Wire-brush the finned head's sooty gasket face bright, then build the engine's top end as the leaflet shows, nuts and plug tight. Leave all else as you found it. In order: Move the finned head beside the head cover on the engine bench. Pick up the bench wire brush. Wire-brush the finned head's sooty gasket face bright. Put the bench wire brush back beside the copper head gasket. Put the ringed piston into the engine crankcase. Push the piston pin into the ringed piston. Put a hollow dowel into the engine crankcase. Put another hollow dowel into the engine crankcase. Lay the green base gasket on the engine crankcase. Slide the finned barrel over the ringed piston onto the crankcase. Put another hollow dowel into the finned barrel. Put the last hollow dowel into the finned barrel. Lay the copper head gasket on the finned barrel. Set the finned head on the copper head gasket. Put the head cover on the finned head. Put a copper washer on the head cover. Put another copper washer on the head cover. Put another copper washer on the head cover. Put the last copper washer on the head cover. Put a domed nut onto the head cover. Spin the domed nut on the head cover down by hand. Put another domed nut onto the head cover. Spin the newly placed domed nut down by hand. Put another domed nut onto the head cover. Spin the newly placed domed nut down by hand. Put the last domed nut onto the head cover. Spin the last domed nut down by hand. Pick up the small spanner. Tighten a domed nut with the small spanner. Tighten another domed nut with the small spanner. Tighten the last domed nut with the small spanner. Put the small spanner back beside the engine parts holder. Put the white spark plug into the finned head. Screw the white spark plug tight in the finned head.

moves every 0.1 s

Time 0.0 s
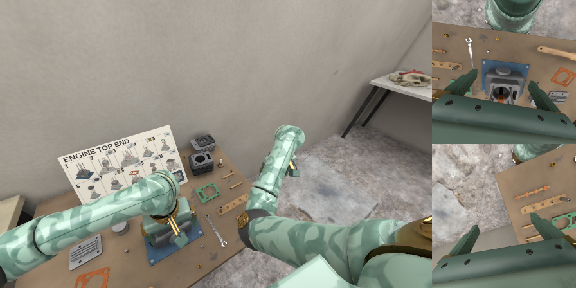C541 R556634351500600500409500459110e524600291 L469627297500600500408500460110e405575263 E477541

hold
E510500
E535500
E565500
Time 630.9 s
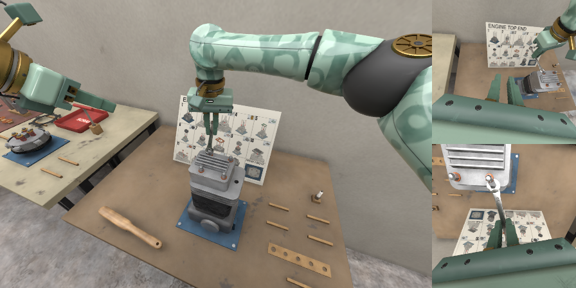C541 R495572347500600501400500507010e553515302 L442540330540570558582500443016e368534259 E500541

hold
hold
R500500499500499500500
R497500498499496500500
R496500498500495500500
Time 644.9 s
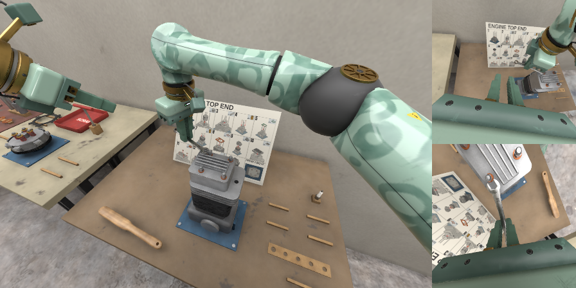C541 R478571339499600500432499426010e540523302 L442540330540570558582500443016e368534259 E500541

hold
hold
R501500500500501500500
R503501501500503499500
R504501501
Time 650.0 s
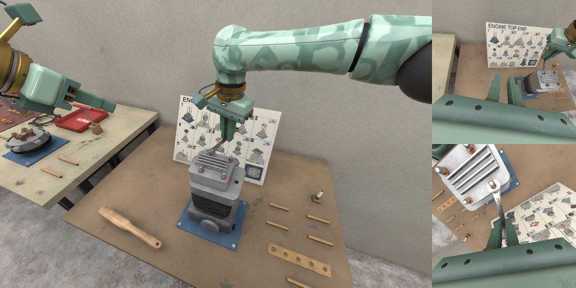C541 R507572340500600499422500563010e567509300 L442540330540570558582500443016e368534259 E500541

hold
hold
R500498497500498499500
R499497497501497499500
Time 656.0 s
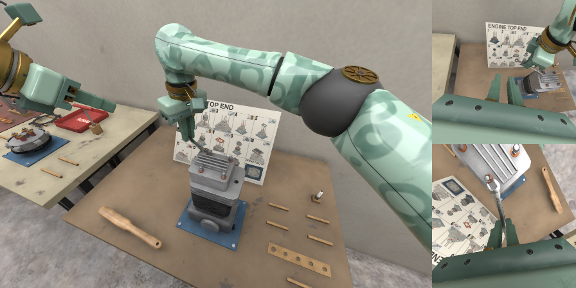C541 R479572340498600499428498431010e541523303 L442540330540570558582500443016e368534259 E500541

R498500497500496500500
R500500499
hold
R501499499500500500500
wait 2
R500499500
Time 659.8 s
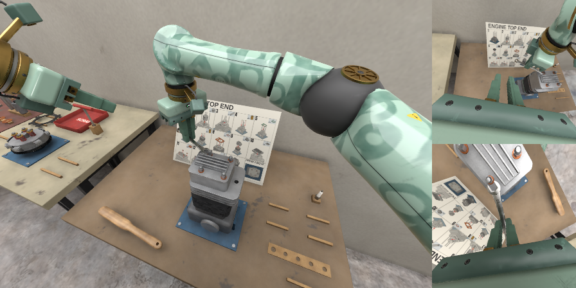C541 R480572339500600500427501431010e541523302 L442540330540570558582500443016e368534259 E500541

R504499497
R504499496
R500499499500500500500
hold
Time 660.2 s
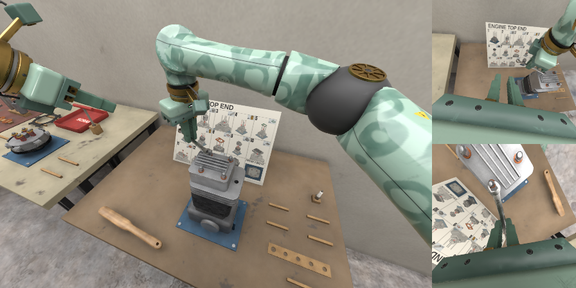C541 R480572339500600500427500432010e543523303 L442540330540570558582500443016e368534259 E500541

hold
hold
hold
hold
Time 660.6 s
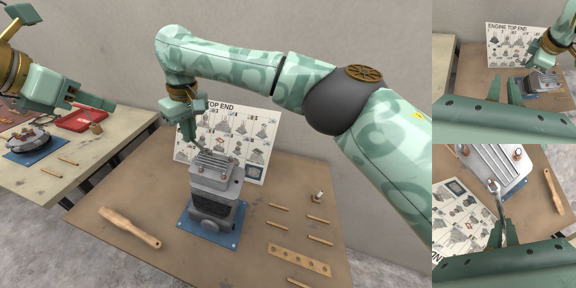C541 R480572339500600500427500432010e542523303 L442540330540570558582500443016e368534259 E500541

R500499499500499500500
R500498499
R499497499499499500500
hold
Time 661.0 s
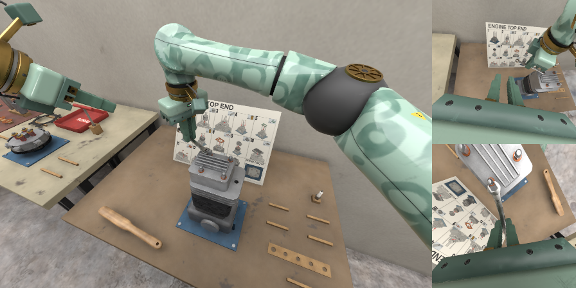C541 R480572339500600500428500431010e542523303 L442540330540570558582500443016e368534259 E500541

R500498499
R502499498
R504499498
R504499497
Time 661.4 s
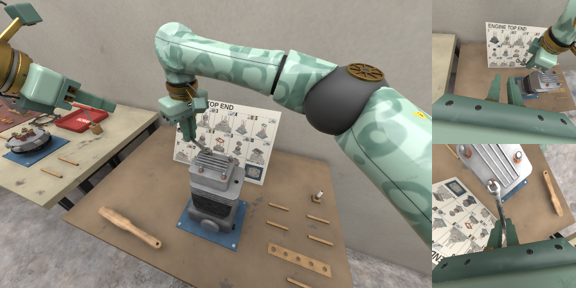C541 R480571339500600500428500431010e543523303 L442540330540570558582500443016e368534259 E500541

R503499497
R504500497
R504500497
R503499498
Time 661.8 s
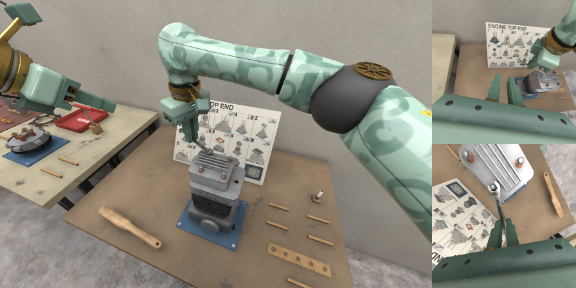C541 R482571338500600500428500431010e545523303 L442540330540570558582500443016e368534259 E500541

hold
R501499499
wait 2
R502500500500502500500
R503500502501506500500
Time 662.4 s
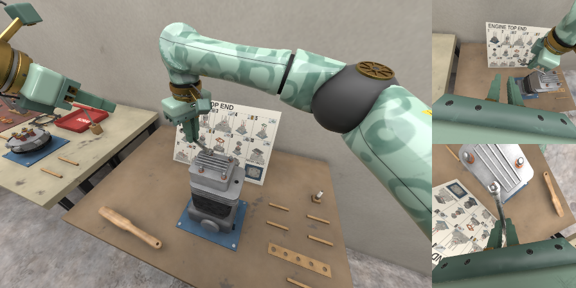C541 R482571338500600500426500432010e546522303 L442540330540570558582500443016e368534259 E500541

R504500503501508500500
R505499503500508500500
R505499503500509500500
R506499503500509500500
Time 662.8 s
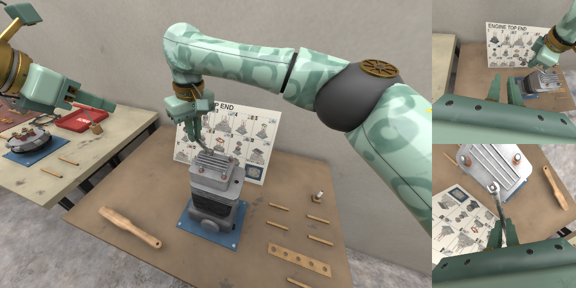C541 R484571339500600500419500441010e546522303 L442540330540570558582500443016e368534259 E500541

R506499503500509500500
R506499503500509499500
R507499503500510499500
R507499503500510499500
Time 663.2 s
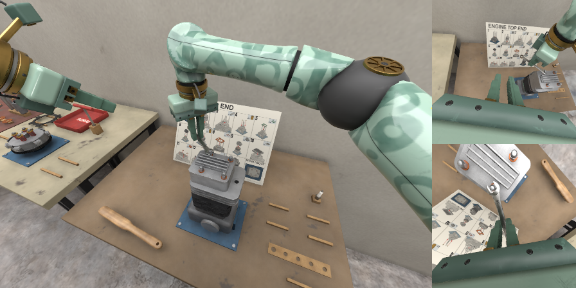C541 R485571340500600500414500450010e548521303 L442540330540570558582500443016e368534259 E500541

R507499503500509500500
R507499503500509500500
R507499503500509499500
R507499502500509499500
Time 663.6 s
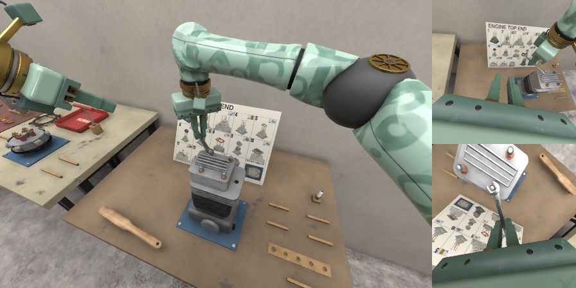C541 R487571341500600499408500461010e549520303 L442540330540570558582500443016e368534259 E500541

R508499502501510499500
R508499502500510499500
R508500502500509499500
R508499502500509499500
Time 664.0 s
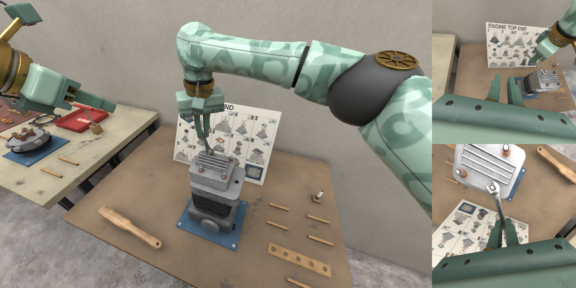C541 R489571342500600499404500473010e550519303 L442540330540570558582500443016e368534259 E500541

R508499502500509500500
R508499501500509500500
R508500501500509499500
R509500501500509499500
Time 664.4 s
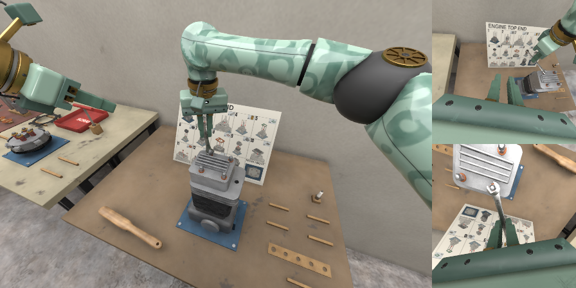C541 R491571343500600499401500484010e552519303 L442540330540570558582500443016e368534259 E500541

R509500501500509499500
R509499501500509499500
R509499500500509499500
R509499500500510499500
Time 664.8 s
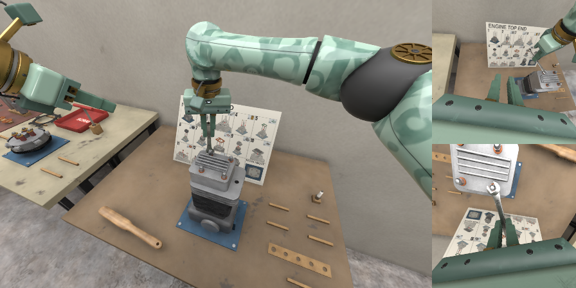C541 R494571343500600499400500496010e554517303 L442540330540570558582500443016e368534259 E500541

R509499500500509499500
R509499500500509499500
R509500500500509499500
R509500499500509499500
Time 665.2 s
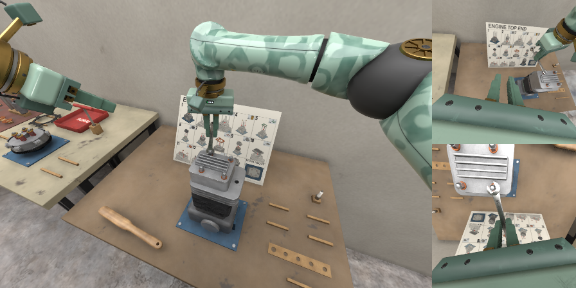C541 R496571343500600499400500508010e556516303 L442540330540570558582500443016e368534259 E500541

R509500499500509499500
R509500499500509499500
R510499499500510499500
R511499498500511499500
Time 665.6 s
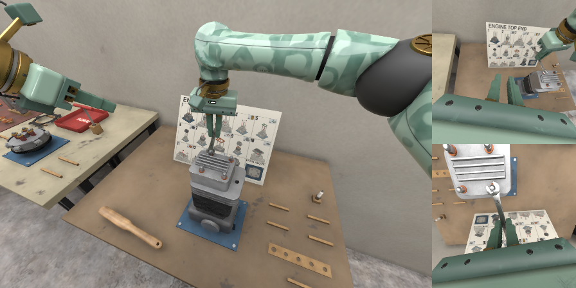C541 R498571343500600499402500519010e558515303 L442540330540570558582500443016e368534259 E500541

R510499498500510499500
R509500498500509499500
R509500498500509499500
R509500498499509499500
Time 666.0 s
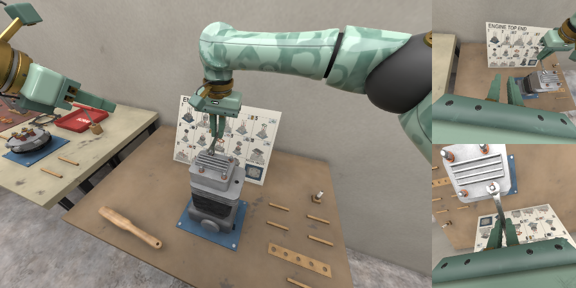C541 R500571342499600499405500531010e561514302 L442540330540570558582500443016e368534259 E500541

R509500497499509499500
R509499497500509499500
R509499497500509499500
R509499497500509499500
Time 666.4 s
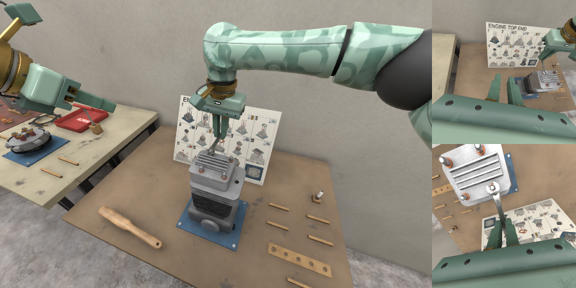C541 R502571342499600499409500542010e563512302 L442540330540570558582500443016e368534259 E500541

R509499496499509499500
R509500496499510499500
R509499496499510499500
R509499496500509499500
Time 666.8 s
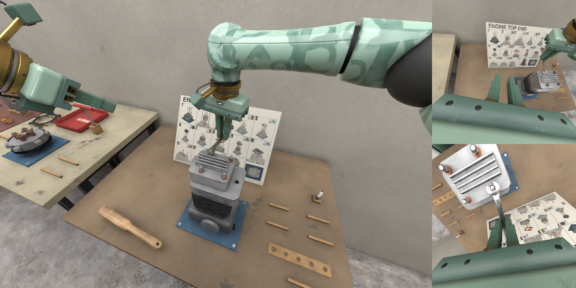C541 R504571341499600499415500553010e565511301 L442540330540570558582500443016e368534259 E500541

R509499496500509499500
R509500495499509499500
R509500495499509499500
R509499495499509499500
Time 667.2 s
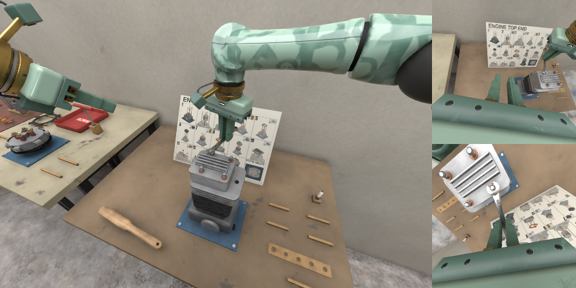C541 R506571339499600499422500562010e567509300 L442540330540570558582500443016e368534259 E500541

R509499495500509498500
R508499495500509498500
R501499499500499500500
hold
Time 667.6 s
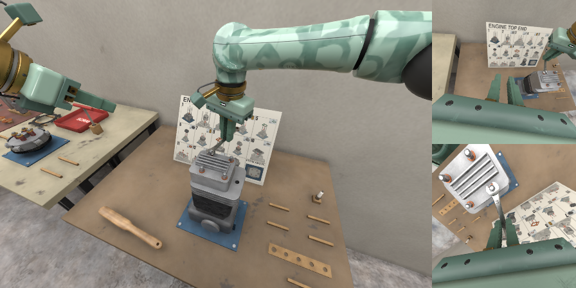C541 R506571339499600500423499564010e568508300 L442540330540570558582500443016e368534259 E500541

hold
hold
hold
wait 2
R503500498499503500500
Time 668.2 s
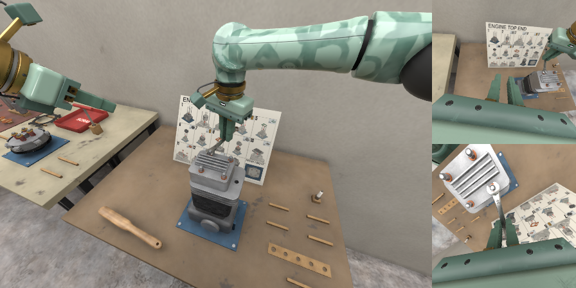C541 R506571339499600500423499564010e567509300 L442540330540570558582500443016e368534259 E500541

R504500497499505500500
R505500496499506499500
R506499495500507499500
R507499495500507499500
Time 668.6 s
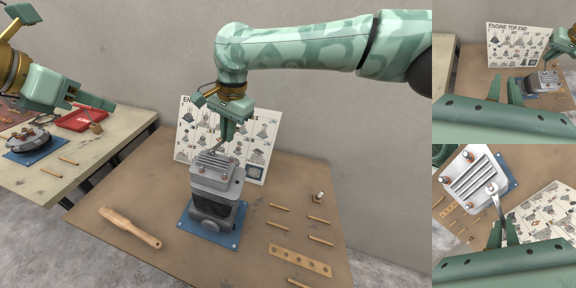C542 R507571339498600500427498568011e569508299 L442541330540570558582500443016e368534259 E500541

R502499498500500500500
hold
R502499498
hold
hold
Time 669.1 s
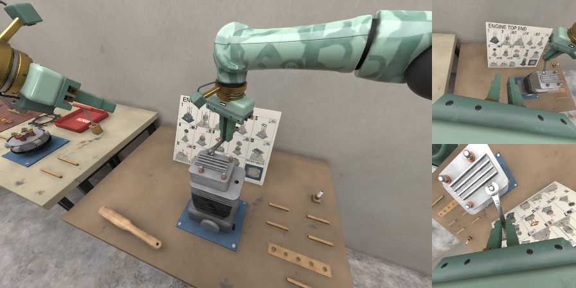C541 R506571339498600500425498566010e568508300 L442540330540570558582500443016e368534259 E500541

hold
R502499499499498498500
R501499500499494497500
R499499501499491497500
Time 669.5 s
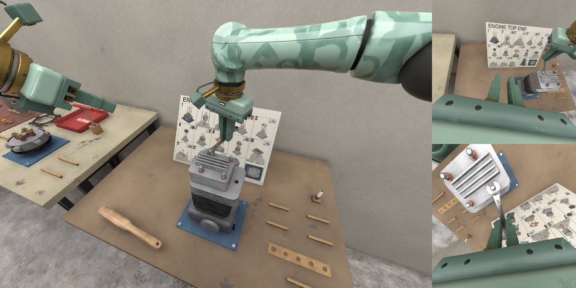C541 R506571339500600499422500562010e567509300 L442540330540570558582500443016e368534259 E500541

R497500502500491499500
R498500503500493500500
R501499504
R504499506
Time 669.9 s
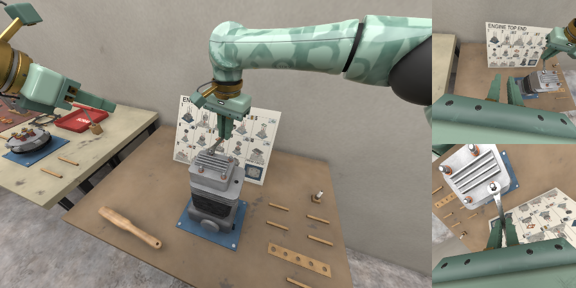C541 R505571341500600499417500556010e565510301 L442540330540570558582500443016e368534259 E500541

R504498507
R503491505
R503483499500498499500
R507474486497493499500
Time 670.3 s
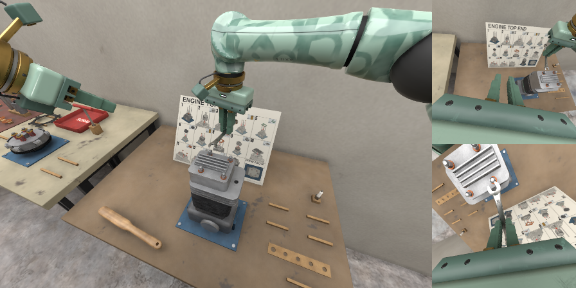C541 R506567342501600499416501554010e565509300 L442540330540570558582500443016e368534259 E500541

R514472472494486499500
R523487459493481500500
R531508451493480501500
R533526451495482501500
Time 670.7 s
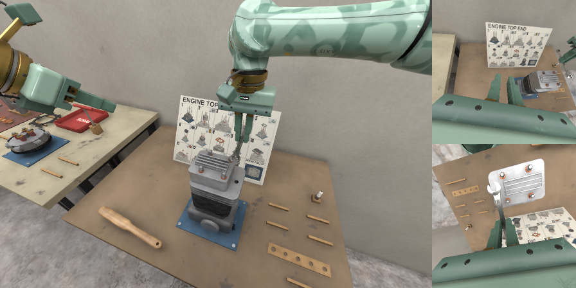C541 R515563328501600492406504533010e578506297 L442540330540570558582500443016e368534259 E500541

R532536455497484502500
R530543459499487502500
R528546462500490502500
R526549463501492501500
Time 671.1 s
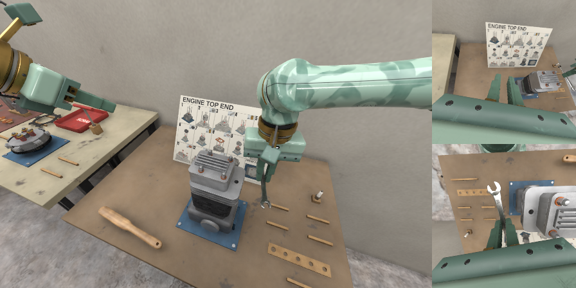C541 R529582309500600491401501513010e596516294 L442540330540570558582500443016e368534259 E500541

R522551465502494501500
R517553467502496501500e523536493
R512554468502498501500e516539495
R506556469503501500500e508541499
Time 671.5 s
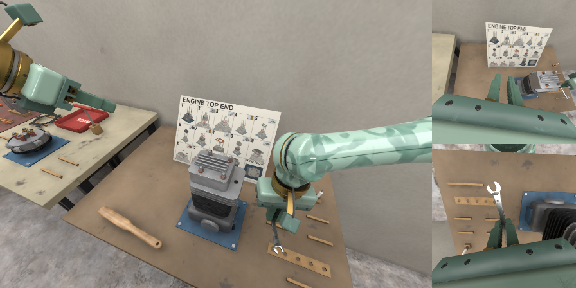C541 R535602296499600494400500508010e606531291 L442540330540570558582500443016e368534259 E500541

R499557471503504500500e497540504
R488556474503507500500e485540510
R480553477502510500500
R477542483502511500500
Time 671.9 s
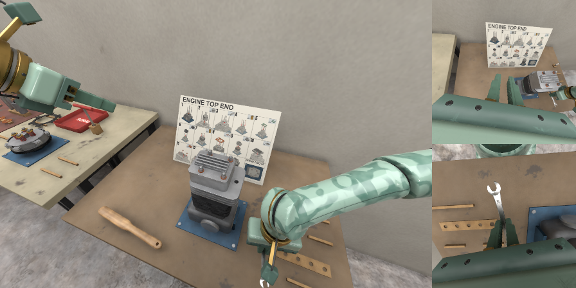C541 R532626285500600497402501518010e600548294 L442540330540570558582500443016e368534259 E500541

R478530489501510500500
R484518494501507500500
R491509497500504500500
R497503499
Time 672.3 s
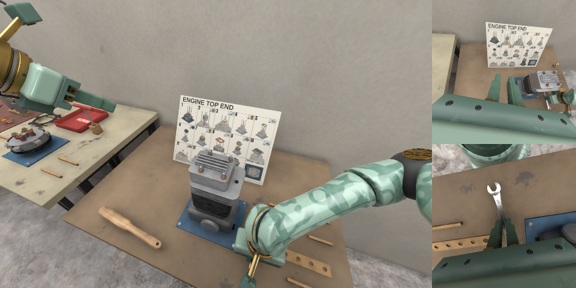C541 R525635281501600498404501528010e592556297 L442540330540570558582500443016e368534259 E500541

hold
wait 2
R500500500
R500502501
R501504501
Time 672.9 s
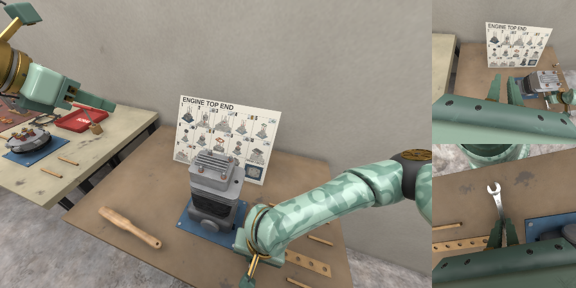C541 R525636282500600498404501528010e591556297 L442540330540570558582500443016e368534259 E500541

R501505501
R501505501501500500500
R500504501
R500504500
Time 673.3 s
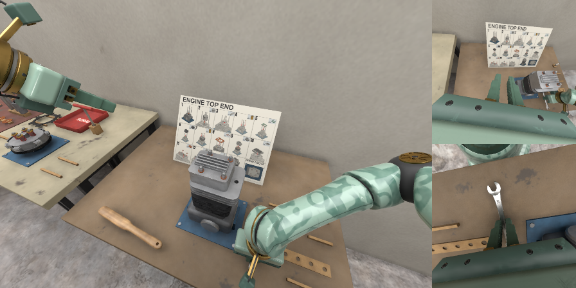C541 R525638282500600499404501528010e591558297 L442540330540570558582500443016e368534259 E500541

R500504500
R501504501
R501505501500499500500
R501505501
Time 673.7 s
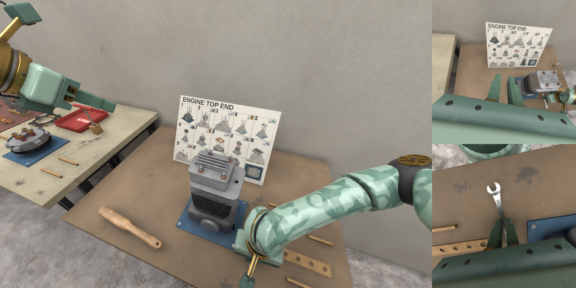C541 R525640282500600498404501528010e592559296 L442540330540570558582500443016e368534259 E500541

R500500500500500500500
hold
hold
hold
hold
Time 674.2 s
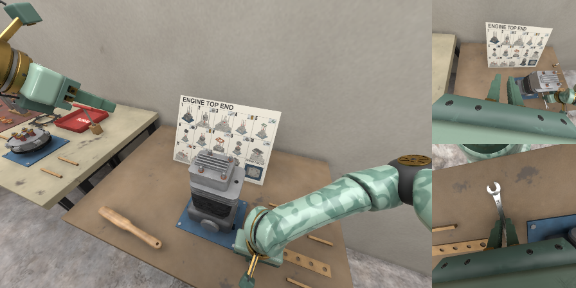C541 R525640282500600498404501528010e592559296 L442540330540570558582500443016e368534259 E500541

hold
R500499500501500500518
hold
hold
R500498499
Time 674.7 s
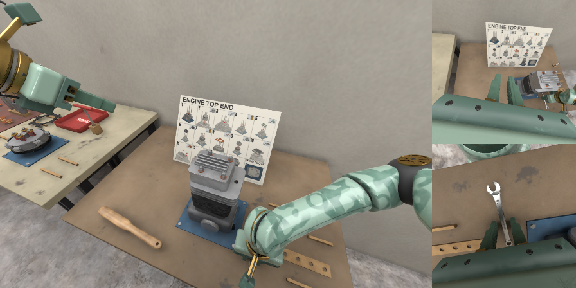C541 R525640283500600499404501528028e592559296 L442540330540570558582500443016e368534259 E500541

R500491499
R501483500500498500500
R508478505499492500500
R516478511499485500500
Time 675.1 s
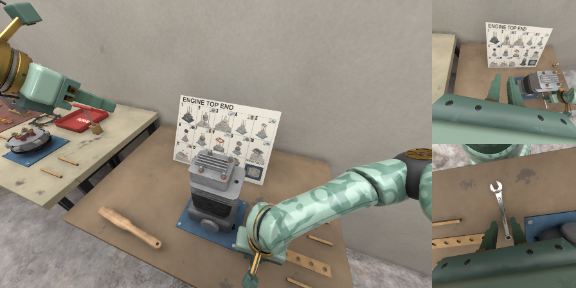C541 R527634283500600499403501523028e594554297 L442540330540570558582500443016e368534259 E500541

R522484514499480500500
R523490515499478500503
R523493515499478500500
R524494516500478500500
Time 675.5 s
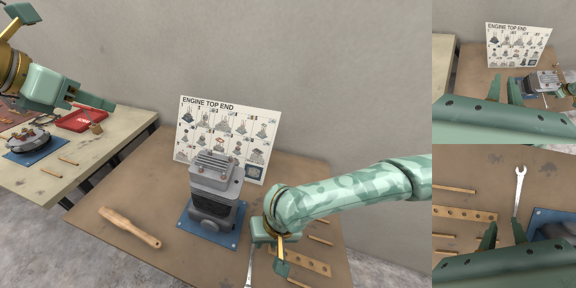C541 R534629289500600497400499497031e604548292 L442540330540570558582500443016e368534259 E500541

R524496515500478500500
R524496515500478500500
R524496516500477500500
R524496516500477500500
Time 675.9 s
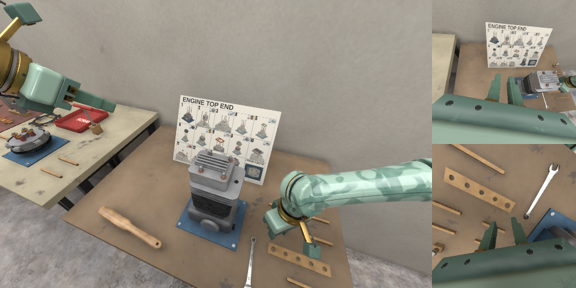C541 R546627296499600497408498462031e613546285 L442540330540570558582500443016e368534259 E500541

R524496516500477500500
R525496516500477500500
R525496516500476500500
R525496516501476500500
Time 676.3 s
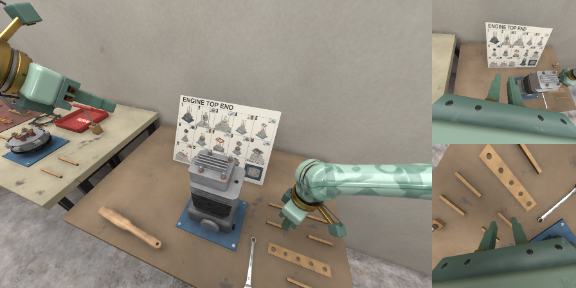C541 R554626302499600496423497437031e619545279 L442540330540570558582500443016e368534259 E500541

R525495517501476499500
R526496517501476499500
R526496517501476500500
R526496517501476500500
